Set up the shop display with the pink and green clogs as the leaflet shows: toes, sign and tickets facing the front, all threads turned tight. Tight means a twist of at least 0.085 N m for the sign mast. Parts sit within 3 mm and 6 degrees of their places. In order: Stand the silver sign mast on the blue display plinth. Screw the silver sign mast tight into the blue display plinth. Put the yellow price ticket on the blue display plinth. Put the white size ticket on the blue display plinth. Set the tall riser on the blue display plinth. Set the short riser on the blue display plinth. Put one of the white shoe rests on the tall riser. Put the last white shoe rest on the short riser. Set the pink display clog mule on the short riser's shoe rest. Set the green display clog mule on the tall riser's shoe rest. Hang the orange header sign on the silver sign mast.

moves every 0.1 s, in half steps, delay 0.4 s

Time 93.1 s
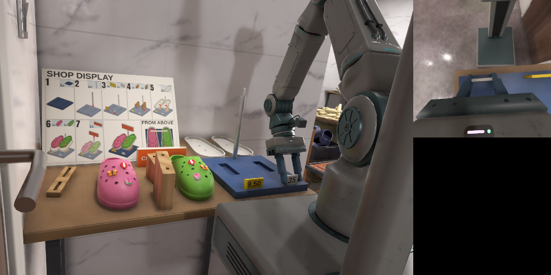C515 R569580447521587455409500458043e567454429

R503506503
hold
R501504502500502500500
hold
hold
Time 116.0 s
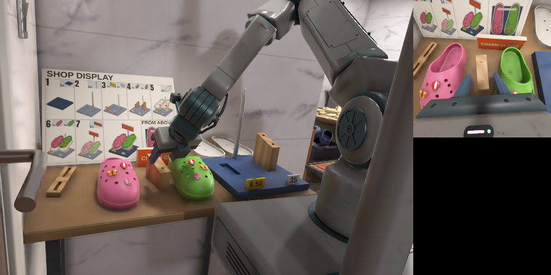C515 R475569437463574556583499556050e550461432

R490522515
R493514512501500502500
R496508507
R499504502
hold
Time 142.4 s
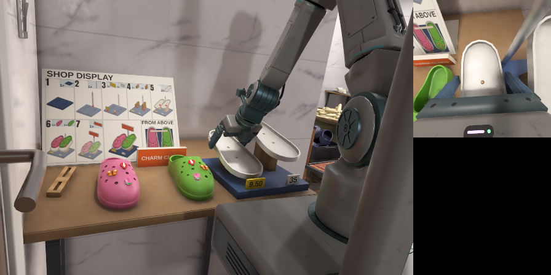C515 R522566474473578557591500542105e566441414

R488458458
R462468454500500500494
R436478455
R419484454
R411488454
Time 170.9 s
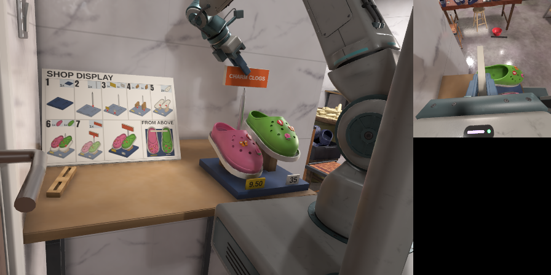C515 R531509490567567531543500410016e536441401

R500510500
R500510500
R500510500
R500510500
R500510500
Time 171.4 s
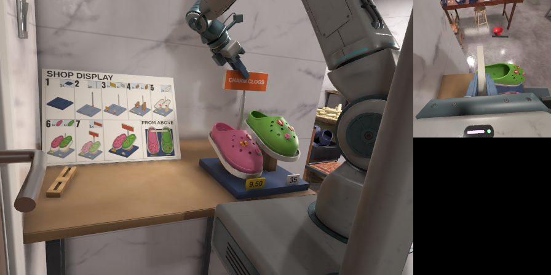C515 R531512490566567533543501410016e536441401

R500510500
R500510500
R502512499
hold
R500500500
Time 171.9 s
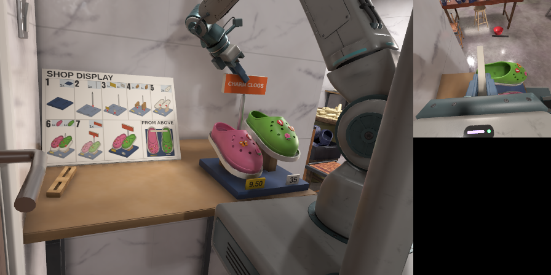C515 R531515490566567533543501410016e535442402

hold
hold
hold
hold
hold
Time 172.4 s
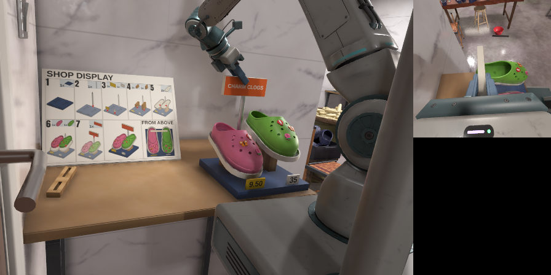C515 R531516490566567533543501410016e535442403

R500500500500500500510
hold
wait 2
R499498498
R495494495
R488486493
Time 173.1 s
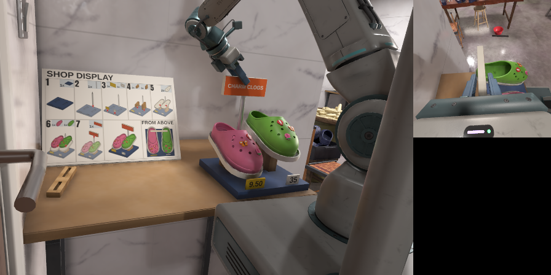C515 R531516490566567533543501410026e535442403

R473472487
R465462479
R468462461
R482468443500500500540
R500474423500500500540
R510480408498502501540
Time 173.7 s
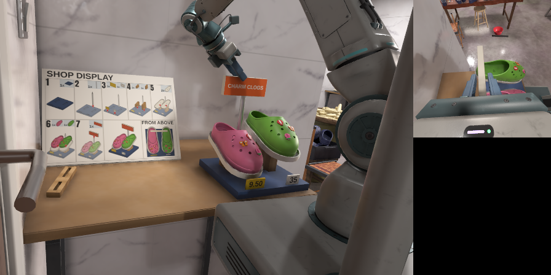C515 R527512488566567533543501410026e535441401

R516486400498502501540
R520488399500500500540
R521488403500500500515
R519488410
R513492434
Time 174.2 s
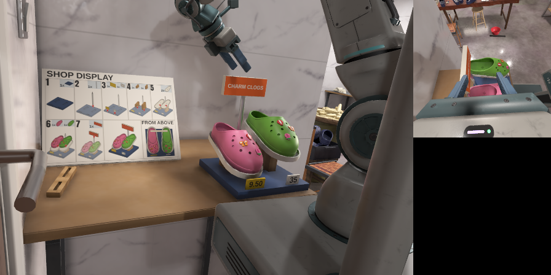C515 R525505469566568532543501410080e539434390

R509496458
R503498481
hold
R500500500
hold
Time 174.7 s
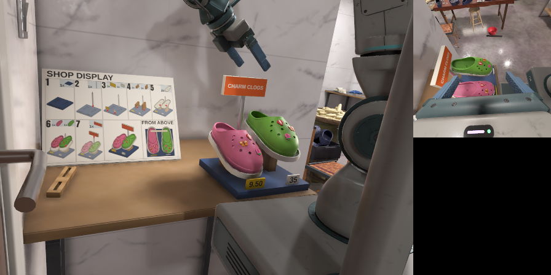C515 R530502447566568533544501410110e551427375

hold
hold
hold
hold
hold
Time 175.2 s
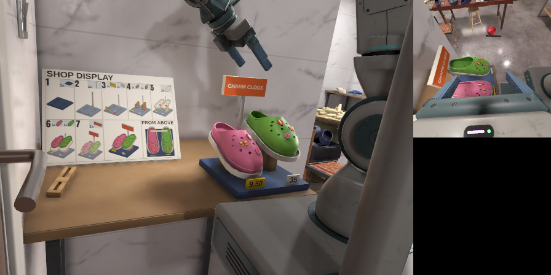C515 R530502445566568532543501410110e552427374

hold
hold
hold
hold
hold
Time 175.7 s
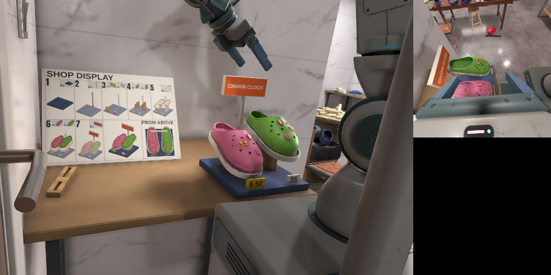C515 R530502445566568532543501410110e552427374

done
